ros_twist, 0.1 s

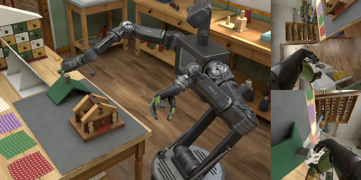R 704 -383 167, 19 -74 -64, 97 25 1, 44, tips 15 18 124, 24 76 126, 6 76 126, -10 40 66, -21 39 60. L 444 395 310, 35 61 -71, -86 50 0, 35, tips 15 -22 124, 24 -72 126, 6 -72 125, -10 -40 66, -21 -39 59. Base. Camera 900 1237 1049, -31 -78 -54, -93 37 0

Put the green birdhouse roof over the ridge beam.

right_twist: {linear: {x: 0.001, y: 0.005, z: -0.020}, angular: {x: 0.00, y: 0.00, z: 0.04}}
right_gripper: {position: 0.044}
right_thumb: {thumb_x: 0.000, thumb_y: 0.000, thumb_z: 0.000}
right_index: {index_x: 0.000, index_y: 0.000, index_z: 0.000}
right_middle: {middle_x: 0.000, middle_y: 0.000, middle_z: 0.000}
right_ring: {ring_x: 0.000, ring_y: 0.000, ring_z: 0.000}
right_little: {little_x: 0.000, little_y: 0.000, little_z: 0.000}
left_twist: {linear: {x: 0.000, y: 0.000, z: 0.000}, angular: {x: 0.00, y: 0.00, z: 0.00}}
left_gripper: {position: 0.035}
left_thumb: {thumb_x: 0.000, thumb_y: 0.000, thumb_z: 0.000}
left_index: {index_x: 0.000, index_y: 0.000, index_z: 0.000}
left_middle: {middle_x: 0.000, middle_y: 0.000, middle_z: 0.000}
left_ring: {ring_x: 0.000, ring_y: 0.000, ring_z: 0.000}
left_little: {little_x: 0.000, little_y: 0.000, little_z: 0.000}
cmd_vel: {linear: {x: 0.000, y: 0.000}, angular: {z: 0.00}}
